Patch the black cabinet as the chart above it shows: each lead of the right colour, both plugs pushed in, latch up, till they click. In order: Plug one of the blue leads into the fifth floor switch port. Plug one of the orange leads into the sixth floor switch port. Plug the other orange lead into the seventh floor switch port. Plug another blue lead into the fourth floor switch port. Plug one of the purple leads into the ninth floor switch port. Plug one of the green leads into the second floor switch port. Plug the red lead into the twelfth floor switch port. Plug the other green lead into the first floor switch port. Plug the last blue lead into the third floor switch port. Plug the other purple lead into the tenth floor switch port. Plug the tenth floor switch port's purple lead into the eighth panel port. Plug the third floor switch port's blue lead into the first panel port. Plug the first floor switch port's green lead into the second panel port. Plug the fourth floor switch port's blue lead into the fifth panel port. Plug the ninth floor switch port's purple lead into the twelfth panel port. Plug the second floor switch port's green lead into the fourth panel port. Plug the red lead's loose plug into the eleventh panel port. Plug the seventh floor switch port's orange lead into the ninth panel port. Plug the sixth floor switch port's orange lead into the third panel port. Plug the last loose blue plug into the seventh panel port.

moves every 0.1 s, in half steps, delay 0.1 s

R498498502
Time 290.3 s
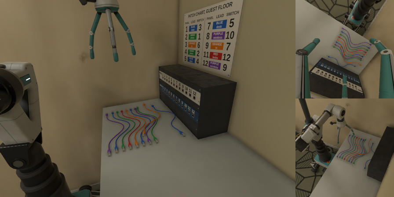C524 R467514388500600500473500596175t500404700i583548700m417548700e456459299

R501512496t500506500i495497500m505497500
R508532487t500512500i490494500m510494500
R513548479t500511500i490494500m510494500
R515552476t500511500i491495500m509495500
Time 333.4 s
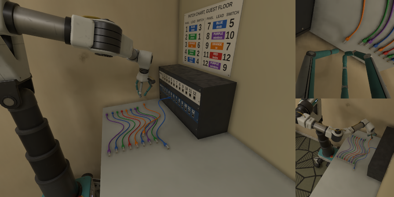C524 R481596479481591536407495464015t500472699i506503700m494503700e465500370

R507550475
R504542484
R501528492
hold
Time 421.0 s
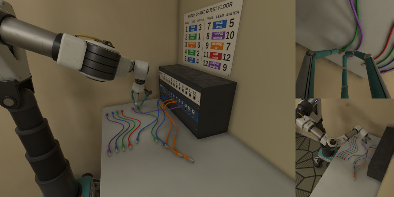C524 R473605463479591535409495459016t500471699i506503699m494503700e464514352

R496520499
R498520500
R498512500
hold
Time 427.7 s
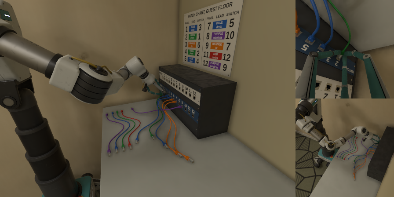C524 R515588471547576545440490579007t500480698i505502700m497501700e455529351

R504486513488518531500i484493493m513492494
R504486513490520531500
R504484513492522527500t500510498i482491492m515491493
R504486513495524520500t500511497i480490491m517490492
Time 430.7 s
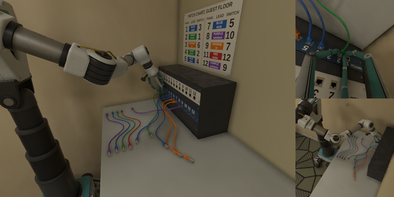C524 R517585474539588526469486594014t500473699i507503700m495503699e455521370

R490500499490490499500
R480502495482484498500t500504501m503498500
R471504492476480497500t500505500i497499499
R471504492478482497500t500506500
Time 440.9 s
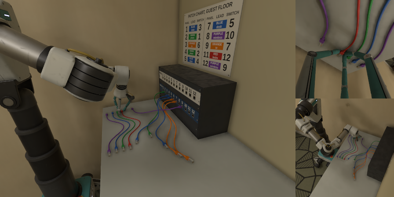C524 R447608452477591533413495452012t500475699i505503699m495502700e460523339

Rt500504500
Rt500499500i498499500
Rt500504499i493496497m509497497
Rt500510497i486492494m515493493
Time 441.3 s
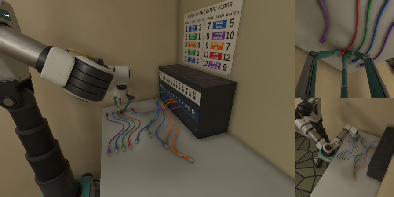C524 R447608452477592533413495452010t500477699i504502700m495501700e460523339

Rt500514496i481489491m520490490
Ri482490491
Ri482490491m520491491
Rt500508498i487493494m514494494
R498498502
R498494502i486493494m515494494e504492497
R498486502i487493494e507488495
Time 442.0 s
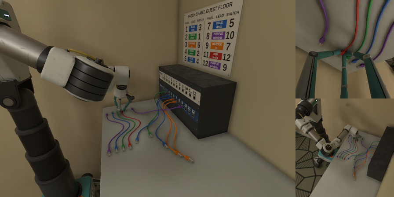C524 R447608452477592533413495452007t500479698i503501699m495500699e460523339

R498466500500502500500
R501444496502502502500
R510420483509508505500
R522404471517516508500
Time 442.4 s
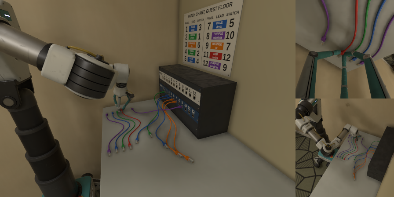C524 R447604452477591533412495452007t500479698i503501699m495500699e461521338

R534396456523522509500
R539392451527526512500
R543396449525528509500
R549398450525530507500i486492494
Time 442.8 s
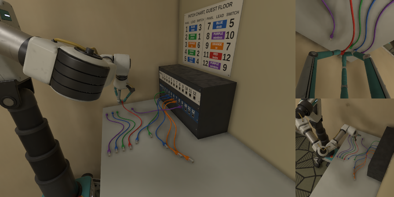C524 R452587447477586546408495462007t500479698i503501699m495500699e462516322

R555402451522532503500i487493494
R559406451520532503500
R563410450520534501500
R567416448518536500500m514494494
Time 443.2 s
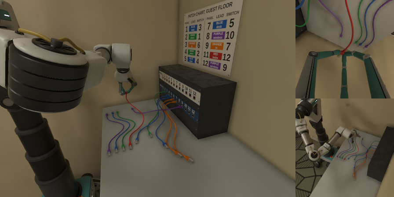C524 R463567438485577563402497481007t500479698i504501699m496500699e457510301

R574432441514540498500
R579448436510542499500
R584470432506544499500
R588484429502546498500
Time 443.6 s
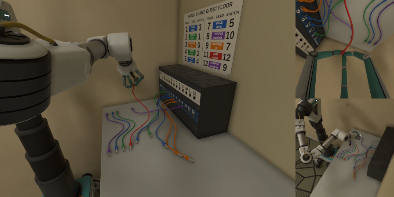C524 R476557430499572570400498501007t500479698i504501699m496500699e453508291

R588494429500546498500
R590498427500546500500
R590502427500546500500
R590508429498546500500
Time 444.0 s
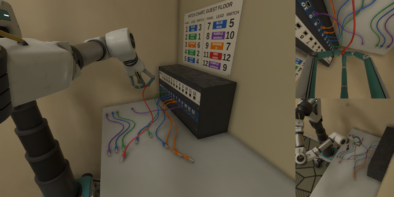C524 R493555417518571568404498528007t500479698i504501699m496500699e447506283

R589520433498546502500
R587532435496544501500
R587544437496544503500
R585550438493542505500
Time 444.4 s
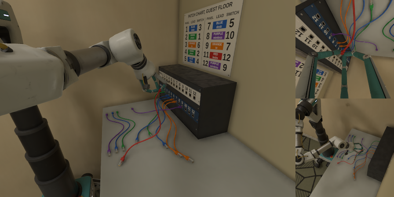C524 R510558405535572560415497552007t500479698i504501699m496500699e444508279

R582554442493540505500
R578558446495538505500e502520514
R568564458496532501500e502524518
R554568471498524498500
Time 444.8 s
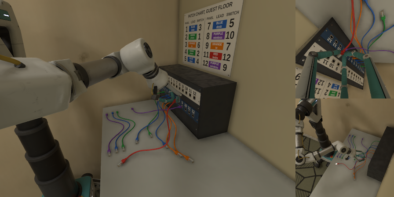C524 R527569393546575547431496573007t500479698i504501699m496500699e444512282

R538570487499514496500
R527568497499508494500
R518560502501504494500
R511552506501502494500
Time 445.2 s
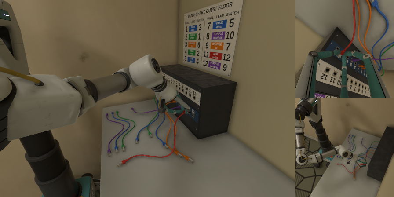C524 R535581390551575543438498578007t500479698i504501699m496500699e443518286

R505532505
hold
R498502502
hold
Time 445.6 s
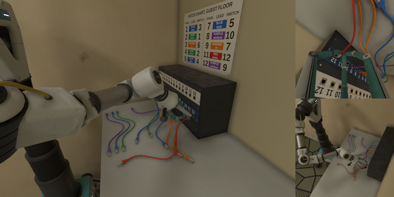C524 R536587390553573543438499579007t500479698i504501699m495500699e443521288

hold
hold
R506496503496502503500
R512494504493502507500
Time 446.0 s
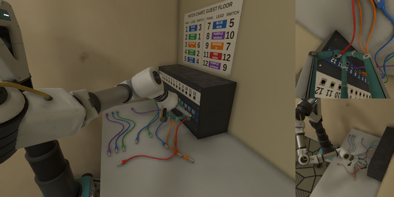C524 R536587390553573543438499579007t500479698i504501699m496500699e443521288

R514494504495502507500
R510496501
R506502497
R505504495
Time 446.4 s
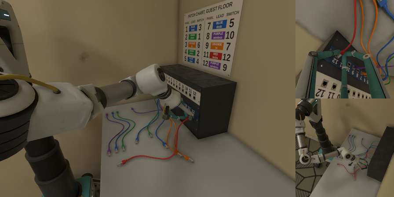C524 R538587390551576540439499579007t500479698i504501699m496500699e445520290

R503504496
R500502498498500500500
hold
hold
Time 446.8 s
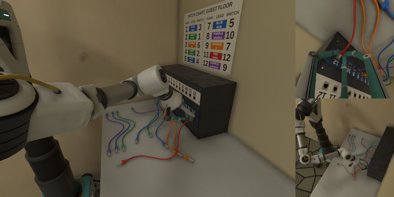C524 R539588389551576540439499579007t500479698i504502699m496501699e445520290

hold
hold
R499494504497508510500
R503490508493514521500
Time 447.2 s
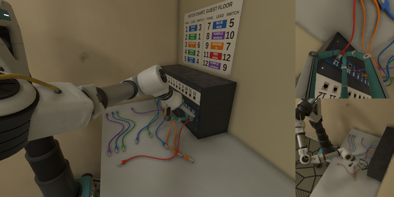C524 R539588389550577540439499579007t500479698i504502699m496501699e446520291

R504488513490520529500
R504488513488522531500t500508498i485492494m514493494
R504486513490522529500t500510498i483491493m516492493
R504486513493522525500t500511497i481490491m517491492
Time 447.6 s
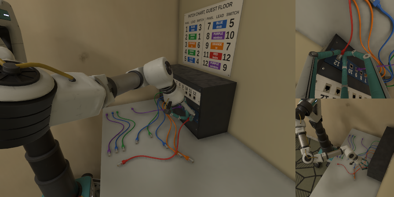C524 R539587390542586530449495586007t500479698i505501700m497501699e453517299

R504486513496524518500t500512496i479490490m518490491
R504486513499524508500
R502488512500518502500
R505490511498512498500
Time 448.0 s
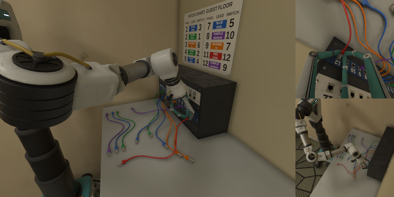C524 R540586391536590523460492591006t500480698i506501700m498501699e455516303

R505492511499508496500
R505494509501508496500
R505494507501506494500
R507492507503506494500
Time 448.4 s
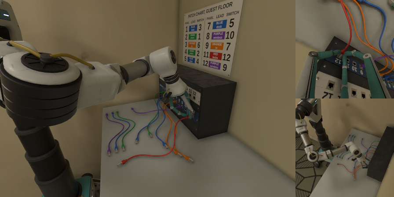C524 R540585392538590520467493594006t500480698i505501700m498501699e456517305

R505494507501504494500
hold
hold
hold
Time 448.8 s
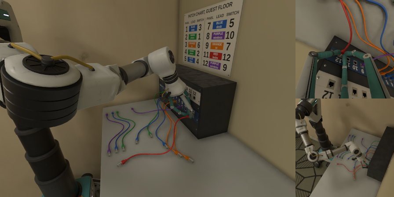C524 R541585392541589519469493595006t500480698i505501700m498501699e456518306

Rt500494500i500502500m497503501
hold
Rt500494500
Rt500498500m496502500
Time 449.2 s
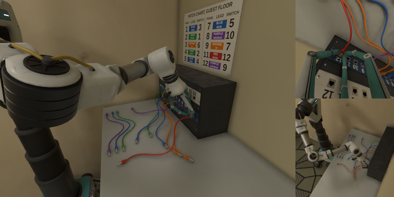C524 R541585392541589519469494595012t500474698i507503700m497502699e456518306

Rt500501500m494503500
Rt500502500m494503501
Rm492504502
Rm492504503
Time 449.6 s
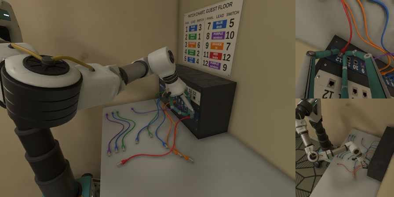C524 R541585392542589520469494595013t500474698i507503700m497502698e456518306

hold
Rm492503502
Rm492502502
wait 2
R492500501496494501500t500501502i495498500m503498501
R482504496492488501500
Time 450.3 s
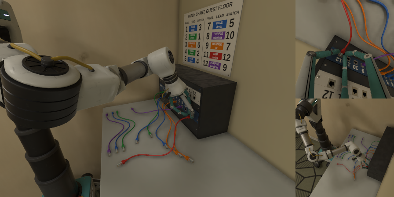C524 R541585392542589520468494595012t500475699i506503700m495502700e455518305

R473508490488480502500t500503501i496498499m503499500
R468508486488480502500t500505500
R475504489492484501500t500506500
R485502494t500506500
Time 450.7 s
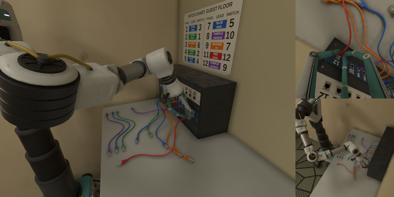C524 R537586390539590518459499591008t500480700i505502700m495502701e455517303

Rt500506500
Rt500506500
R498498502t500501500i495498499
Rt500508497i488494495m512494495
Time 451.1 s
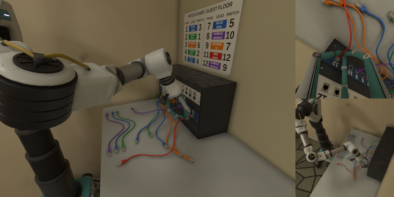C524 R536587390538591518457500590005t500485700i505502700m495502701e455517302

R498496500t500524490i470483483m530483483
Rt500537482i455475469m546475469
R498496500t500540480i452473465m549472464
R500496502
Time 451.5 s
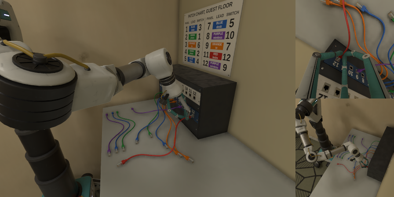C524 R537587389538591518457500590000t500487699i503500699m497501699e455516302

R501494504m548473465
R505492507
R509490509
R513490510
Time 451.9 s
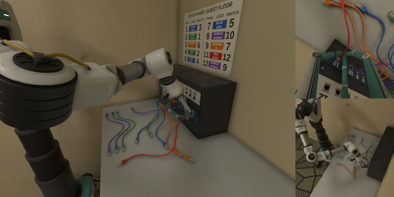C524 R537586390538591518458500591000t500487699i503500699m497501699e455516303

R515492508i452474466
R517492508
R521492509
R523490509
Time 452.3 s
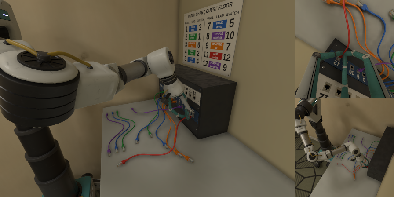C524 R538586390537591518458500591000t500487698i503500699m497501699e456516304

R527490510
R527492510
hold
hold
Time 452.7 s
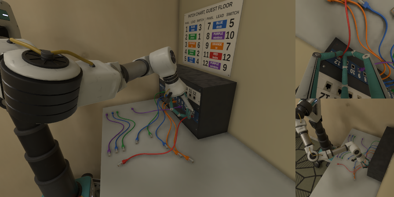C524 R539586390537591517458500591000t500488698i503500699m498502699e457516306

R513492506
R507494505
R502494502
R498494502
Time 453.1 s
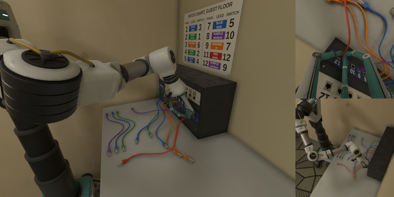C524 R539586390537591518458500591000t500487698i503500699m497501699e457516306

R496496501
R494496501
hold
hold
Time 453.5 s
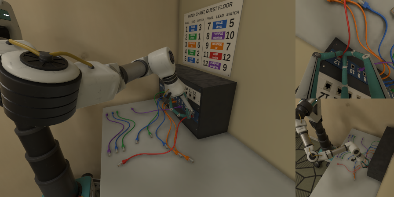C524 R539586390538591518458500591000t500487698i503500699m497501699e456516305

hold
Rt500487500i502503501m497502501
Rt500489498m497502500
Rt500490498
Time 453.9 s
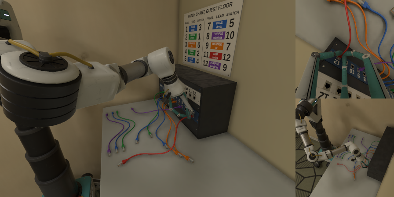C524 R539586391538591518457500590005t500482698i504500699m495501700e456516304

Rt500488501
Rt500494502
Rt500498502
hold
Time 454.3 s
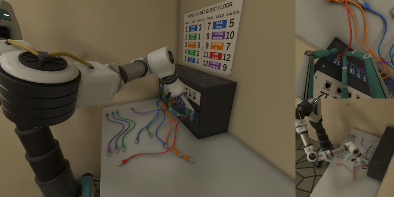C524 R539586390538591518457500590016t500471699i506503700m494503700e456516304

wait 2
R484480500
R468462500
R447450505500492500500
R431454517500484500500
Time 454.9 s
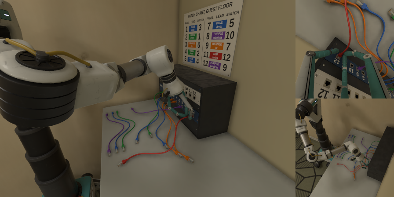C524 R536583390538590518457500590016t500471699i506503700m494503700e455515301

R419472536500472500500e493486473
R411492551500462502500
R407504560500456502500
R407510562500454502500
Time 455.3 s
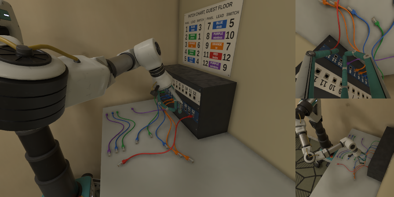C524 R522578396535591524443500582016t500471699i506503700m494503700e454514298

R407514562500454502500
R407514564502454502500
R409514565502454502500
R409514565502454502500
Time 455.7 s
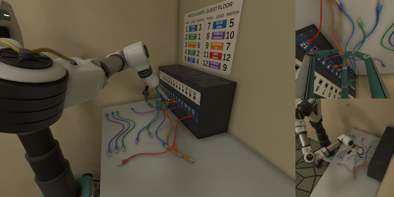C524 R506581407526591533423499563016t500471699i506503700m494503700e454515299

R409514565500454502500
R409512567500452502500
R409512567500452502500
R409512567500454502500
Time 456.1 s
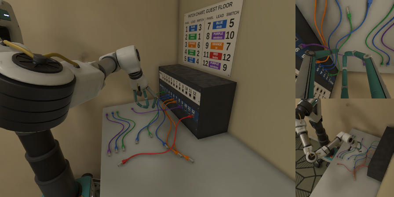C524 R490584419515591539408498540016t500471699i506503700m494503700e455517303

R409514567500454502500
R409514567500454502500
R411514567500454502500
R411514567500454502500
